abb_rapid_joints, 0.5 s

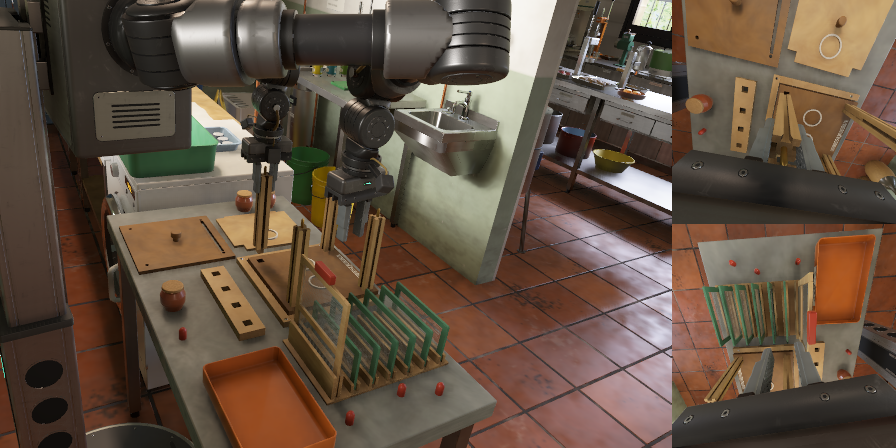R joints 104 44 -122 132 -67 -7 78, 391 -296 308, 0 0 -100, -100 -9 0, 30. L joints 92 8 -118 111 -63 -7 96, 415 80 238, 0 0 -100, 100 -8 0, 28. Torso joints 927. Base. Camera -183 -975 762, 56 70 -45, 81 -57 12
T_ROB_R: MoveAbsJ [104.3,44.5,-122.2,131.9,-66.7,-6.9,78.3], vmax, fine, tool0;
T_ROB_R: g_MoveTo 29.7;
T_ROB_L: MoveAbsJ [92.0,7.6,-117.9,111.0,-63.5,-7.5,96.2], vmax, fine, tool0;
T_ROB_L: g_MoveTo 27.7;
Set_torso [927.2];
Set_base [0.0,0.0,0.0];

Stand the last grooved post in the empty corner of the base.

T_ROB_L: MoveAbsJ [91.7,7.9,-118.8,109.8,-62.7,-7.7,94.8], vmax, fine, tool0;
T_ROB_L: g_MoveTo 0.8;
Set_base [-0.1,0.0,0.0];
